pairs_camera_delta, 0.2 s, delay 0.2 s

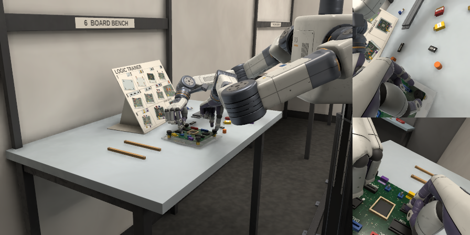R 16 47 1320, 8 99 -11, -52 -5 -86, 0, tips 21 44 80, 17 49 125, 6 43 75, -10 40 66, -22 39 60. L 152 32 1305, 1 96 27, 31 26 -91, 17, tips 15 -25 124, 15 -70 126, 6 -43 74, -10 -40 66, -21 -39 60. Base. Camera 433, 0 -96 -27

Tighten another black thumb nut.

R: position x=+0 y=+14 z=+6 rotation rx=+0.8 ry=+0.0 rz=-0.6 thumb thumb_x=+1 thumb_y=+0 thumb_z=+1 index index_x=-3 index_y=+7 index_z=+2 middle middle_x=+0 middle_y=+0 middle_z=+0 ring ring_x=+0 ring_y=+0 ring_z=+1 little little_x=+0 little_y=+0 little_z=+0 | L: position x=-2 y=+17 z=+3 rotation rx=-0.4 ry=-4.2 rz=-1.4 grip=-1 thumb thumb_x=+0 thumb_y=+0 thumb_z=+0 index index_x=+1 index_y=+0 index_z=+0 middle middle_x=+0 middle_y=+0 middle_z=+0 ring ring_x=+0 ring_y=+0 ring_z=+0 little little_x=+0 little_y=+0 little_z=+0 | base forward=+0 left=+0 turn_left=+0.0
